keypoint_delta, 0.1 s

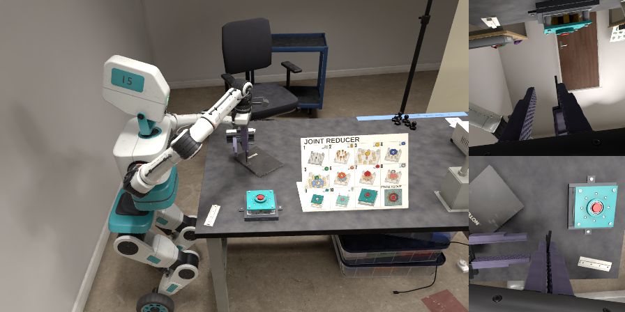R 0 763 1150, 1 100 0, -19 0 -98, 3. L -19 828 1199, 3 0 -100, 100 0 3, 36. Base. Camera 990, -3 57 82, 100 6 0

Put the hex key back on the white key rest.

R486500525494500498502500506 L500500500 B500500500
